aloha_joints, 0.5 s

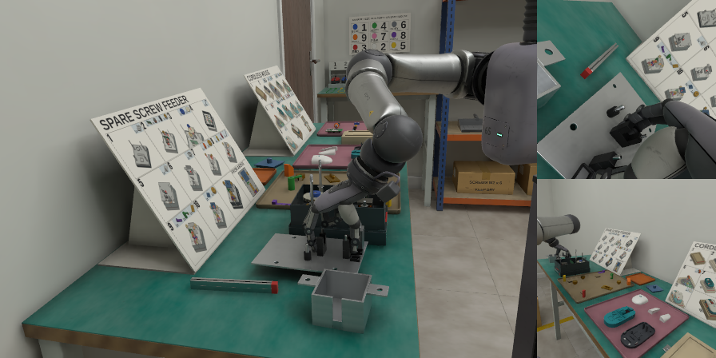R joints 98 -8 74 82 -113 -90 117, 478 157 42, 0 0 -100, 91 -42 0, 46, tips 12 7 105, 20 66 105, 5 66 105, -8 35 48. Torso joints 688. Base. Camera 614 802 369, -6 -95 -30, -99 8 -6
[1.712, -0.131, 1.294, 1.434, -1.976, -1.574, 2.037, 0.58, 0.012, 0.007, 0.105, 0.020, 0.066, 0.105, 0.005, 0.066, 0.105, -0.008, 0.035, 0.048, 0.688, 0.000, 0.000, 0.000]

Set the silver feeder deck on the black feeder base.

[1.910, -0.002, 1.485, 1.569, -1.839, -1.721, 1.921, 0.40, 0.014, 0.031, 0.101, 0.019, 0.055, 0.103, 0.005, 0.054, 0.102, -0.008, 0.036, 0.047, 0.688, 0.000, 0.000, 0.000]
